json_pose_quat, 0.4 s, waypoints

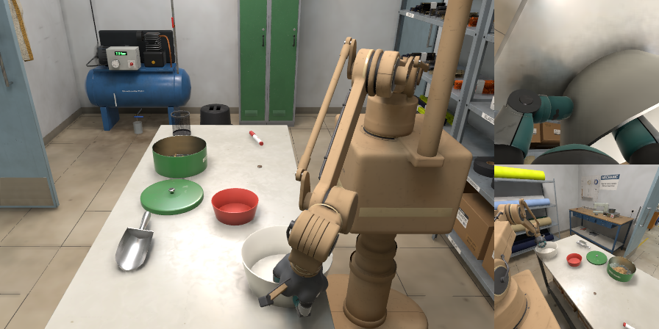R 377 566 39, 7 -33 -94, 17 -93 33, 1, tips 0 -15 108, 8 4 109, -7 4 109. Camera 474 1197 663, 1 -89 -45, -100 -1 0
{"arm": {"position": [0.377, 0.566, 0.039], "rotation": [0.168, 0.981, 0.092, 0.018], "gripper": 0.001, "thumb": [0.000, -0.015, 0.108], "index": [0.008, 0.004, 0.109], "middle": [-0.007, 0.004, 0.109]}}

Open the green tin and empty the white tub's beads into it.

{"arm": {"position": [0.377, 0.565, 0.039], "rotation": [0.166, 0.982, 0.088, 0.016], "gripper": 0.000, "thumb": [0.000, -0.019, 0.107], "index": [0.009, 0.005, 0.104], "middle": [-0.009, 0.005, 0.106]}}
